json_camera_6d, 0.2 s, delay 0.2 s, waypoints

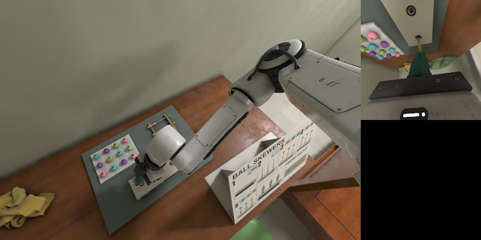R -147 216 512, -51 69 51, 57 72 -41, 2. Base. Head -30 60. Camera 667, 0 -50 -87
{"arm": {"position": [-0.147, 0.216, 0.512], "rotation": [0.651, -0.083, 0.755, 0.567, 0.715, -0.409], "gripper": 0.002}, "base": [0.000, 0.000, 0.000], "head": [-0.525, 1.047]}

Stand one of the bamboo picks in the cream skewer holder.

{"arm": {"position": [-0.147, 0.220, 0.519], "rotation": [0.659, -0.072, 0.749, 0.558, 0.714, -0.423], "gripper": 0.000}, "base": [0.000, 0.000, 0.000], "head": [-0.525, 1.047]}
